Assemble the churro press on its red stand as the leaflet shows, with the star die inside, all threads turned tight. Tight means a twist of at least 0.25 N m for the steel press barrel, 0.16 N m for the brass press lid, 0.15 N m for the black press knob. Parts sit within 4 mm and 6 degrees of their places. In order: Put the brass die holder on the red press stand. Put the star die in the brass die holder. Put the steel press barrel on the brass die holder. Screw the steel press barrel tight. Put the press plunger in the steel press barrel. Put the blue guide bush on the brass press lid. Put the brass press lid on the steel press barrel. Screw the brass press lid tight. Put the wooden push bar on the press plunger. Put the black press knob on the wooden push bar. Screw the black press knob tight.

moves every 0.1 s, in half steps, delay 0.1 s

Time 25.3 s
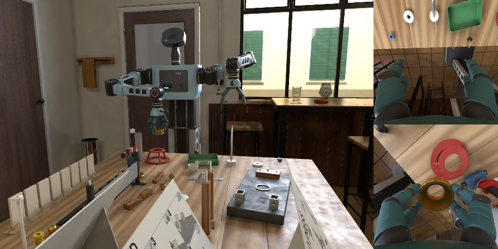C511 R456588670500600501426500433054t519466631i519535631m481535631r481466631e388525700 L567545674500600500403500523112t519566631i519434631m481434631r481566631e601483743

R503560420498536499500i503464488m503463488r503535488
R502542442496530499500i503464488m503463488r503535488
R502524465496522499500i503464488m503463488r503535488
Ri503464488m503463488r503535488
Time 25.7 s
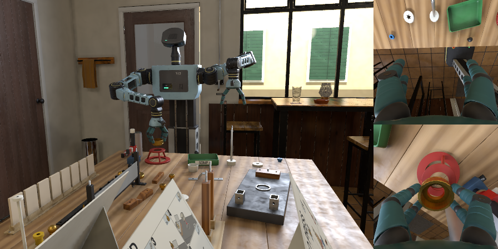C511 R456598657500600501414501449054t519466631i519535631m481535631r481466631e394529698 L567545674500600500403500523112t519566631i519434631m481434631r481566631e601483743

R502502494498506501500i503464488m503463488r503535488
Ri503464488m503463488r503535488
Ri503464488m503463488r503535488
Ri503464488m503463488r503535488
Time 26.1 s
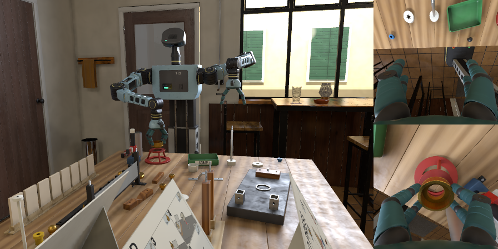C511 R456599656500600500412500453054t519466631i519535631m481535631r481466631e395529698 L567545674500600500403500523112t519566631i519434631m481434631r481566631e601483743

Ri503464488m503463488r503535488
Ri503464488m503463488r503535488
R506498502i503464488m503463488r503535488
Ri503464488m503463488r503535488
R506498502i503464488m503463488r503535488
Ri503464488m503463488r503535488
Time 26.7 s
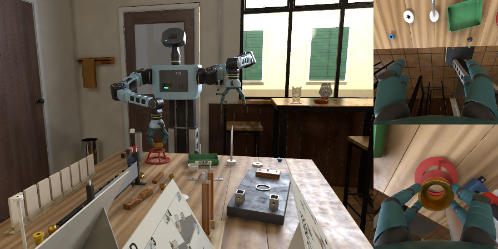C511 R457599656500600500412500452054t519466631i519535631m481535631r481466631e395529698 L567545674500600500403500523112t519566631i519434631m481434631r481566631e601483743

Ri503464488m503463488r503535488
Ri503464488m503463488r503535488
Ri503464488m503463488r503535488
Ri503464488m503463488r503535488
R501500504i503464488m503463488r503535488
R498504506i503464488m503463488r503535488
R498510506i503464488m503463488r503535488
R499512504i503464488m503463488r503535488
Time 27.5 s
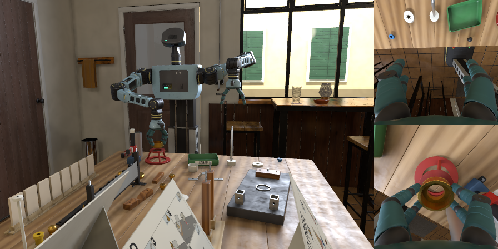C511 R456600656500600500412500452054t519466631i519535631m481535631r481466631e395529698 L567545674500600500403500523112t519566631i519434631m481434631r481566631e601483743

R501512502i503464488m503463488r503535488
R501512502i503464488m503463488r503535488
R501512502i503464488m503463488r503535488
R501512502i503464488m503463488r503535488
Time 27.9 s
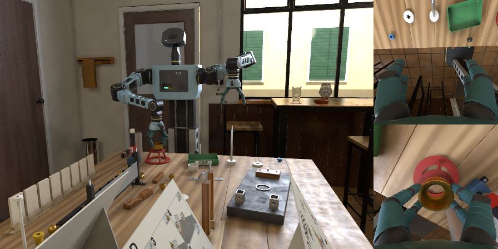C511 R456603656500600500412500452054t519466631i519535631m481535631r481466631e395530698 L567545674500600500403500523112t519566631i519434631m481434631r481566631e601483743

R502512501i503464488m503463488r503535488
R502512501i504464488m503463488r503535488
R502512501i504464488m504463488r504535488
R503508503i504464488m504463488r504535488
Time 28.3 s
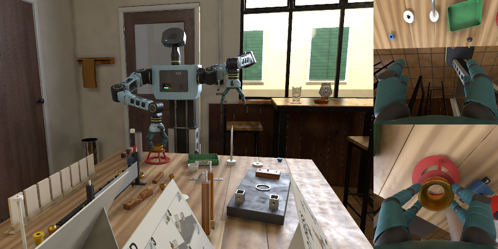C511 R456605656500600500412500452054t519466631i519535631m481535631r481466631e396531699 L567545674500600500403500523112t519566631i519434631m481434631r481566631e601483743

Ri504464488m504463488r504535488
Ri504464488m504463488r504535488
Ri504464488m504463488r504535488
Ri504464488m504463488r504535488
Rt499522495i503465489m503465489r503533489
Rt499511499i502483497m502482497r502517497
Rt500499500i500501500m500501500r500499500
Rt500498500i500502500m500502500r500498500
Rt500496500i500504500m500504500r500496500
R502498501t500494500i500506500m500506500r500493500
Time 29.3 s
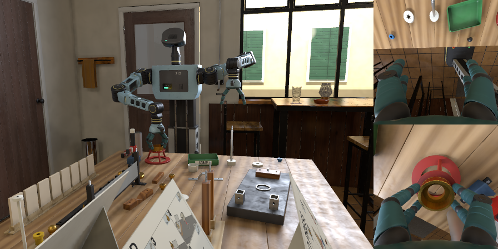C511 R456605656500600500412500452060t519463631i519539631m481538631r481464631e396531699 L567545674500600500403500523112t519566631i519434631m481434631r481566631e601483743

Rt499493500i500506500m500506500r500492500
R502498501t499496500i500503500m500503500r500495500
Rr500498500
Rt500501500i500499500
Rm500499500
L504500501
L507498490498500499500
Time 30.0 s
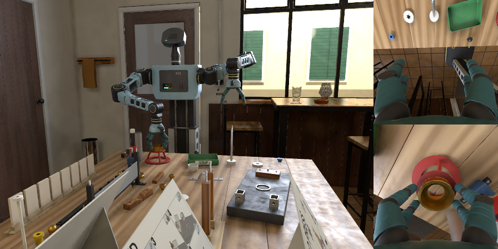C511 R456605656500600500412500452069t519458631i519543631m481542631r481458631e396531699 L567545674500600500403500523112t519566631i519434631m481434631r481566631e601483743

L514494465493502496500
L525488428488504492500
L533484387481506488500
L540482349474504488500
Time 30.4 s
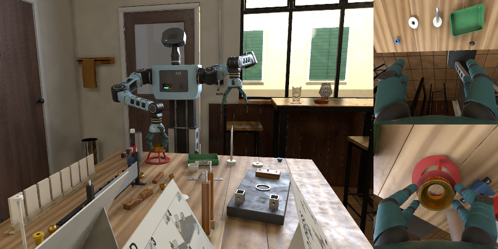C511 R456605656500600500412500452068t519458631i519543631m481542631r481458631e396531699 L570543664504600495403505525112t519566631i519434631m481434631r481566631e602485735

L543486323471500492500
L548500312470492495500
L556528316475480501500
L568566337481468507500
